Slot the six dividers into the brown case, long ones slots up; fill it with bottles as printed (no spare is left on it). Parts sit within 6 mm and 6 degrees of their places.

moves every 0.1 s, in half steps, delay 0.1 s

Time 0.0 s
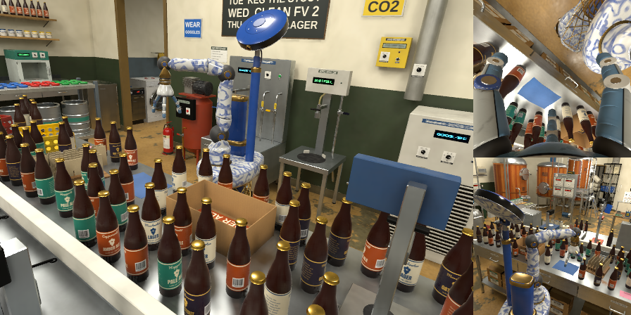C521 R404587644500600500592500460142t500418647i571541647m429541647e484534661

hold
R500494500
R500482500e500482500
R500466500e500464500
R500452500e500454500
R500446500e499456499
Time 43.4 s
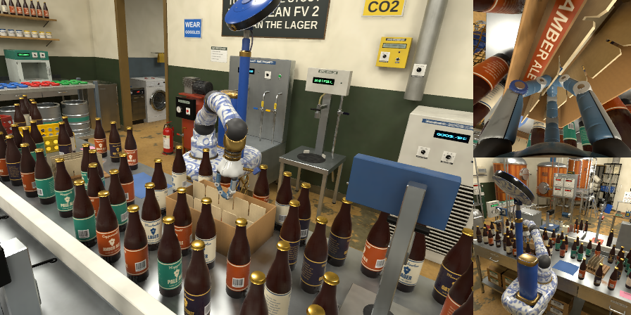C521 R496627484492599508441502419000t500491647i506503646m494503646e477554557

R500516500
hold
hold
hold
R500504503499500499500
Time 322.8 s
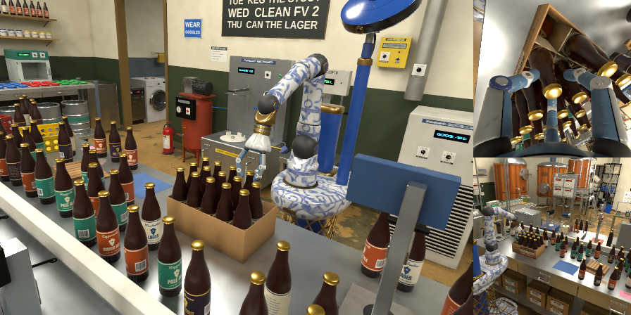C521 R516605483482595473446468422045t500470646i526515646m473516646e577513556

hold
R500472500t500496500i504502500m497502500
R504442499t500494500i505503500m495503500
R525426489
R549424476500496500500t500498500
R572438464499486501500
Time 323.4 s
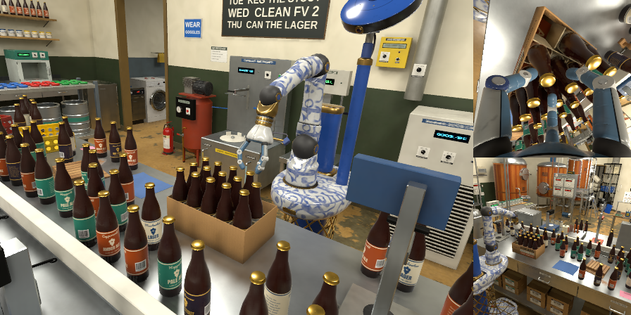C521 R518595482482595473446468422054t500464646i530517646m470518646e579513560

R587454457497476500500
R597472453497472500500
R602484449494472500500
R603494450494472500500
R602500451496472499500
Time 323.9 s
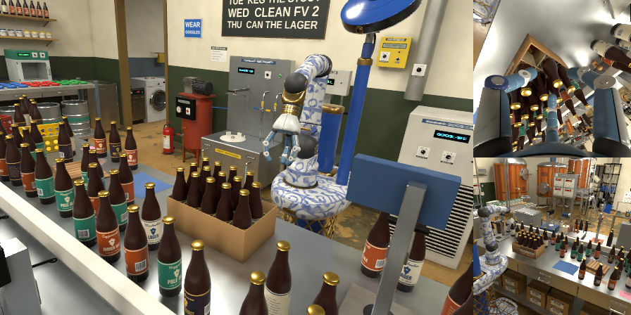C521 R541584471487594468462465414056t500464646i531518646m469518646e583513565

R602504449497472500500
R602508449497474500500
R603510450494474500500
R603512450494474500500
R602514449496474499500
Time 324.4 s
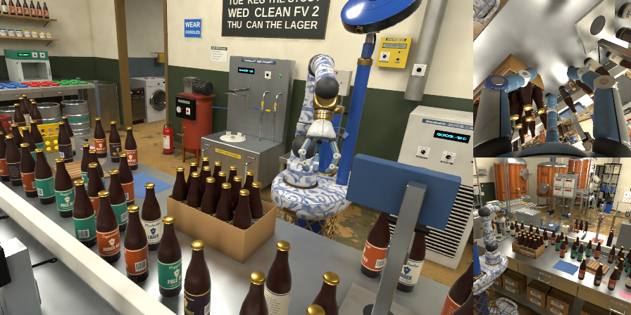C521 R568585458494593463483463409056t500464646i531518646m469518646e582513561

R602514449496472499500
R602514449494472500500
R602514449494474500500
R600516450496476499500
R593514451496478499500
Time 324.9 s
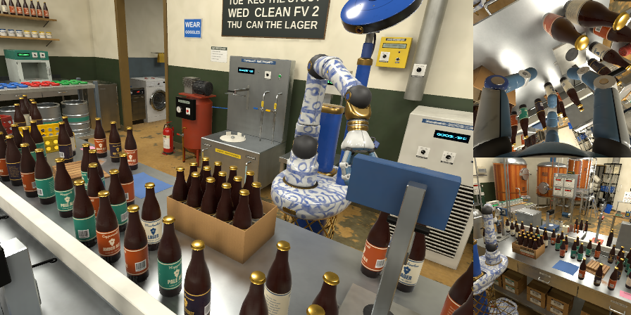C521 R594588445502591460505460409056t500464646i531518646m469518646e579513549

R578512461496484499500
R555508473
R528504486
R510502493
hold
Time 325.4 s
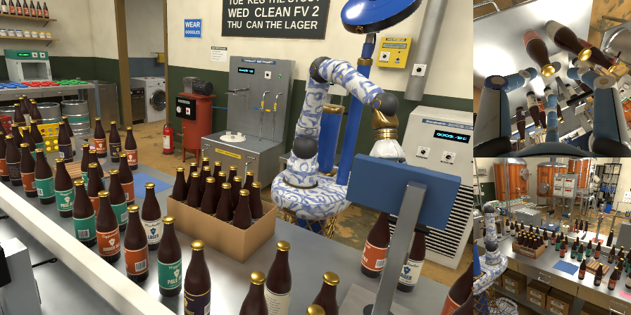C521 R612591436507591458514458410056t500464646i531518646m469518646e579515536

hold
R499520496t500502500i498499500m502499500
R499538490t500505500i496498500m504497500
R500550489
R499550493t500505500i496498500m504498500
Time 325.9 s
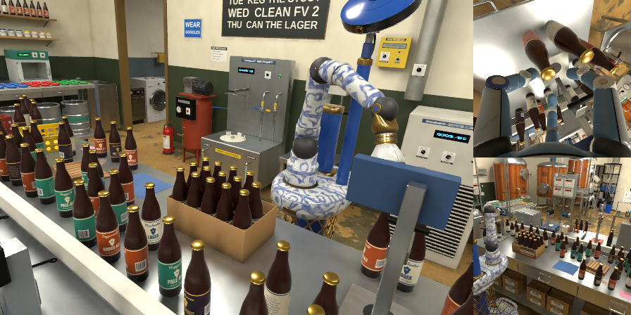C521 R612595435507591458515458411052t500466646i529517646m470517646e578516534

R499548499t500504500i496498500m504498500
R500538500t500504500i496498500m504498500
R500524500t500504500i496498500m504498500
Rt500504500i496498500m504498500
R499500501t500504500i496498500m504498500
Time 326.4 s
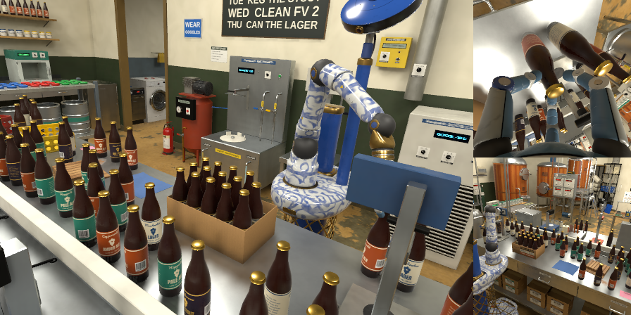C521 R612606434507591458514458411037t500474646i523514646m477514646e578517529

Rt500504500i496498500m504497500
Rt500504500i496498500m500499500
Rt500504500i496497500
Rt500499500i496497500
Ri496497500
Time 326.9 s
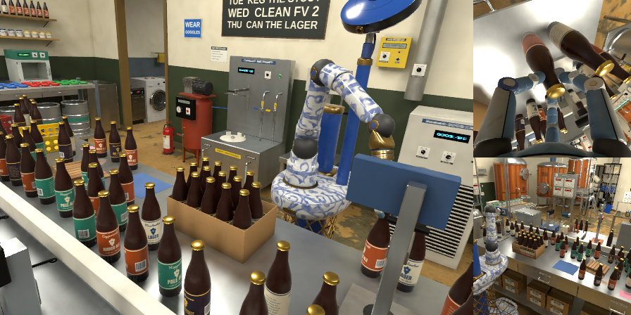C521 R612606434507591458514458411029t500479647i518511646m478513647e578517530

Ri498499500
Rt500512496i488493494m514492494
Rt500520491i479488486m523487487
Rt500516493i482490488m520488489
R500498500501500501500t500519491i477487485m525485485
R500492500506500503500t500520490i476487483m527484483
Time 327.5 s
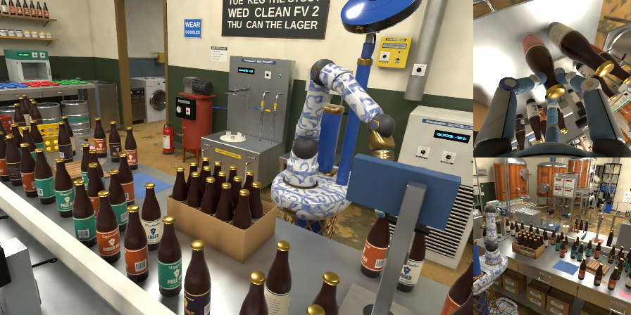C521 R612606434507591458515458411023t500481646i514508646m480512646e578517529

R501486499510500501500
R500480497511500503500t500521489i475486482m528484482
R500474500511500503500t500524487i472485479m531483479
R500448503t500526484i469484475m534482475
R497422503t500527484i468483474m536481474
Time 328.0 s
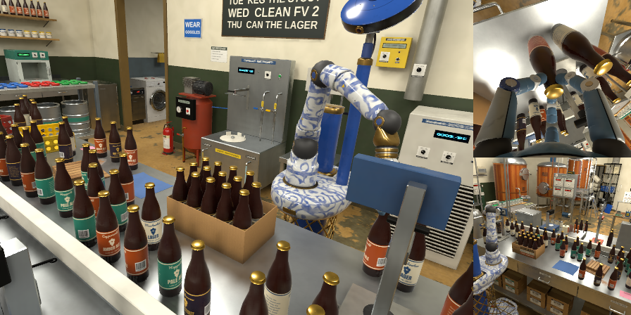C521 R612603434505594466515466407022t500482646i514507645m480511646e578518526

R489402509
R479396513500502500500t500526484
R461398523500514500500
R444410531500524503500
R428424541499532504500
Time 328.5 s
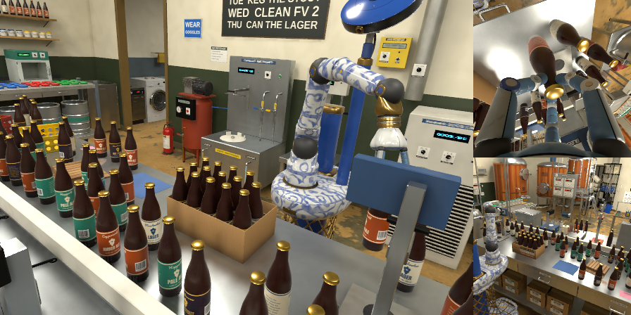C521 R608580436504594467512466407021t500483645i513507645m480511646e578515535

R421438546499534504500
R413450549499534504500
R408458550500532503500
R406466553500532503500
R404470554499532504500i468484474m536482473
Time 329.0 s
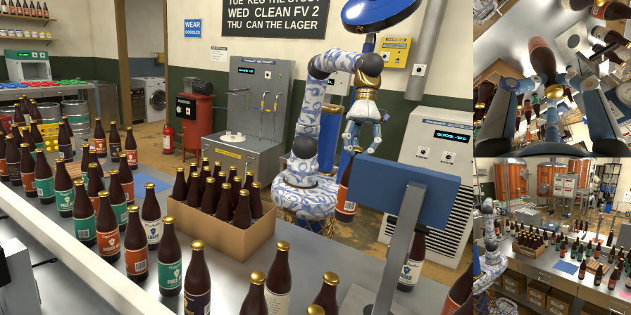C521 R584564449491594466484465408021t500483645i513507645m480511646e580513553

R403476553499532504500
R401480554499532504500
R401488554499532504500
R401496554499532504500
R403506553500530503500
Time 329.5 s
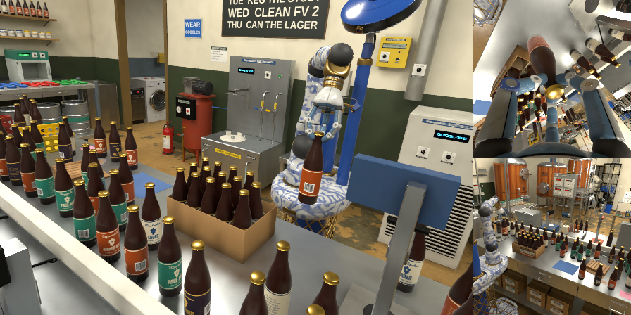C521 R559560463480593468460463416021t500483645i513507645m480512646e583513564

R404518551500526503500
R414536547500518503500
R427546540
R449542529i467485474m537482473
R469530517
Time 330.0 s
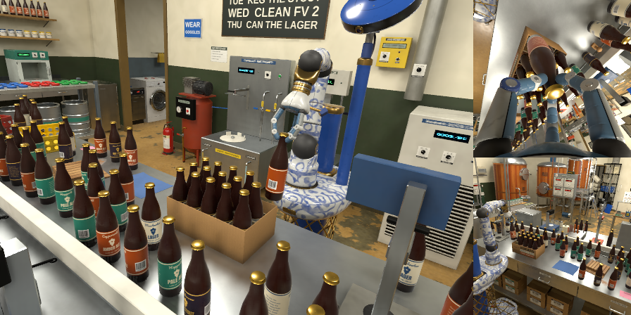C521 R538567474475592472448462423021t500483645i513508645m480512646e585514568

R486514509
hold
hold
hold
R500498500
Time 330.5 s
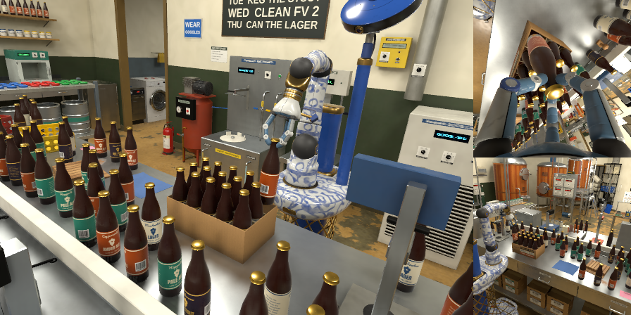C521 R534571476474592472448462423021t500483645i513508645m480512646e585514568

R497502500
R494504500
R493506499
R494506497
R494504497
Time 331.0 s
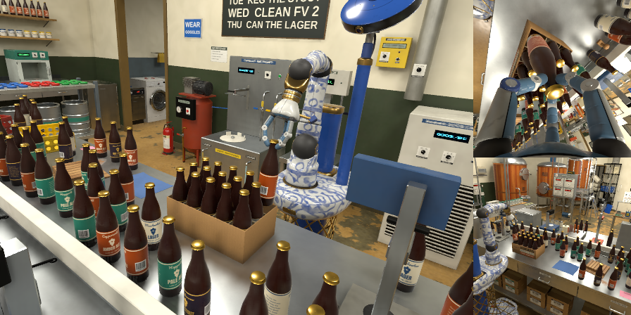C521 R533573476474592472448462423021t500483645i513508645m480512646e584514567

R496504499
R497504500
R497506500
R499506501
R501504501
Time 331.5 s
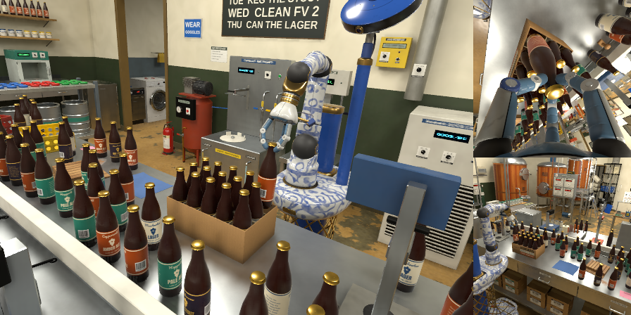C521 R532575475474592472448462423021t500483645i513508645m480512646e584514566

R506500503t500525485i467486474m538482472
R508498503
R509496506
R507496504
R507498504
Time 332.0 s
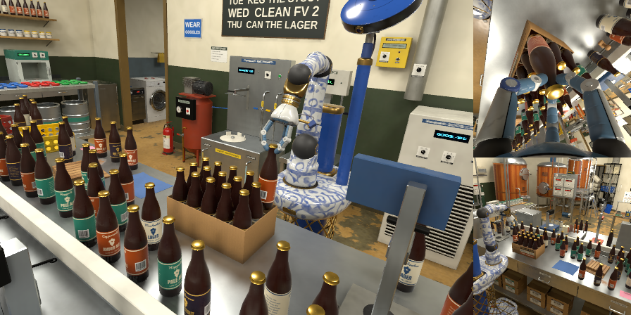C521 R533576476474592472448462423021t500483645i513508645m480512646e584514567

R507500501
R506502503
R503504503
R501506501
R500504500
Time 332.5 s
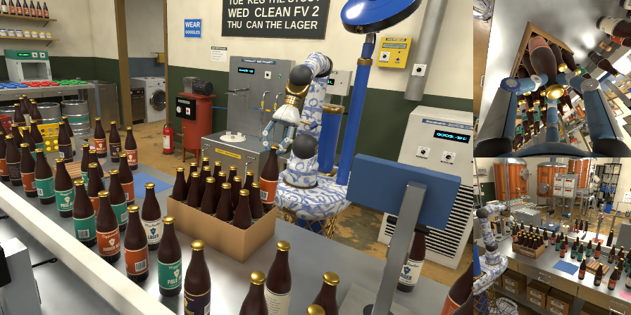C521 R534577476474592472448462423021t500483645i513508645m480512646e585514568

hold
R501498501
Rt500523486i466486474m538482471
hold
R493502499501500496500
R482510493503500492500
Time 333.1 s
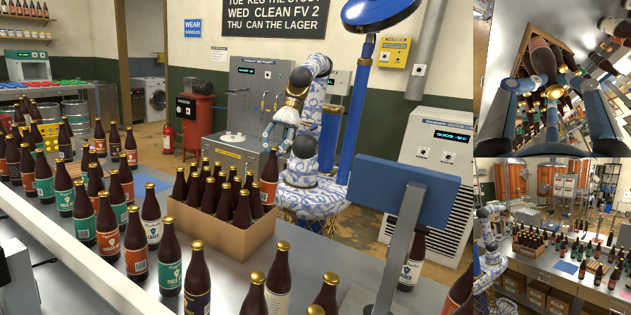C521 R534579476474592472448462423021t500483645i513508645m480512646e584514567

R476522490504500490500
R477530492504500490500
R484540496501498493500
R493554499
R499562501500500500500
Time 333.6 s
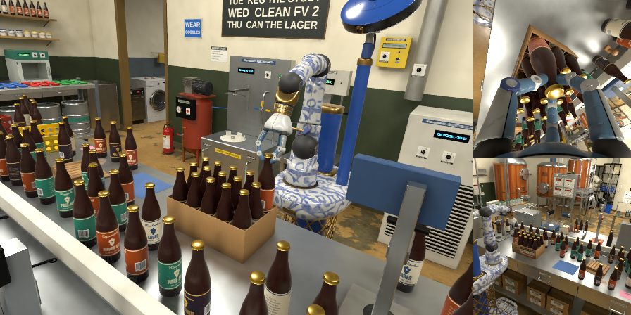C521 R530586474482595474446468422021t500483645i513508645m480512646e580513561

R501564501
R501554501
R501540501
R501528501
R501520501
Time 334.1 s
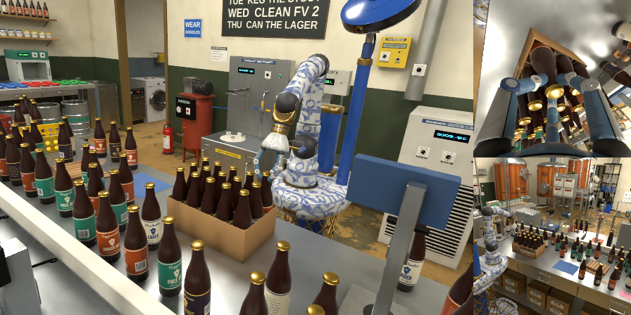C521 R529601474482595475446469422021t500483645i513508645m480512646e578513557

R500512500
hold
R500498503t500522487i465486473m539483471
hold
hold
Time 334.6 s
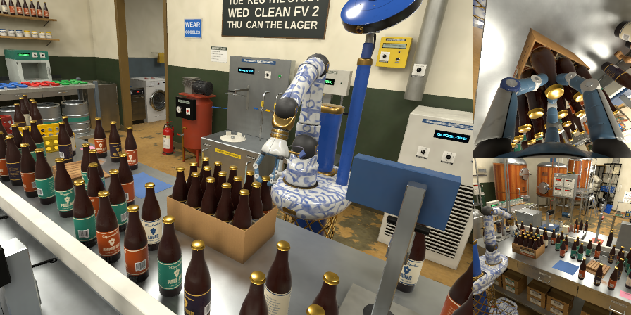C521 R529605474482595474446468422021t500484645i513508645m480512646e577513556

R500500500t500512495i481492489m522490489
Rt500499500i499500500m500499500
R500500500i501500500m499500500
Rt500499500i501501500m499501500
Rt500499499i501501499
Rt500498500i501501500m499501500
Rt500490500i510506500m493504499
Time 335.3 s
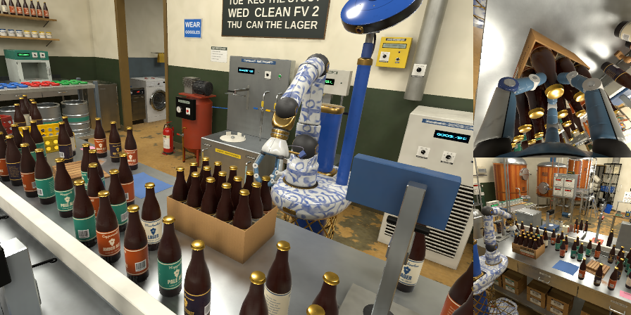C521 R529605474481595474446468422027t500480645i516509646m478514646e578513556

Rt500490501i512507500m493504500
Ri508505500m496502500
Rt500497501i503502501m500499501
hold
Rm502499500
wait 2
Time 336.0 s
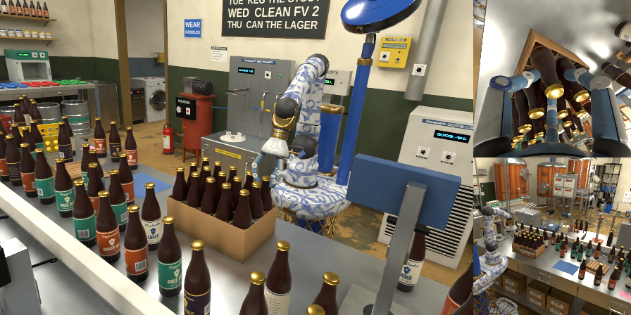C521 R529605474481595474446468422045t500470646i526516647m473516647e577513556

R500474500t500494500i505503500m495503500
R500448500t500489500i510505500m490505500
R501430504t500489500i510505500m490505500
R504428510
R517432528i503502500m497502500
